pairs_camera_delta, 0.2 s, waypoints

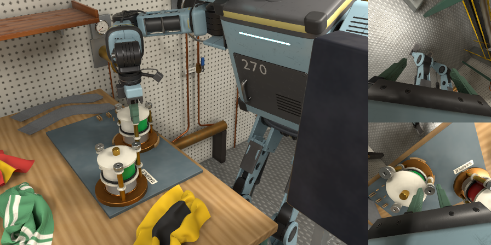R -158 -19 1102, 2 86 51, 30 48 -82, 33. L 389 254 1082, -24 75 62, -89 -43 18, 110. Base. Camera 1487, -3 -86 -51

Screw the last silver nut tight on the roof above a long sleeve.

R: position x=+0 y=+0 z=+0 rotation rx=-0.8 ry=-25.0 rz=-14.7 | L: position x=+0 y=+0 z=-2 rotation rx=+0.0 ry=+0.0 rz=+0.0 | base forward=+0 left=+0 turn_left=+0.0
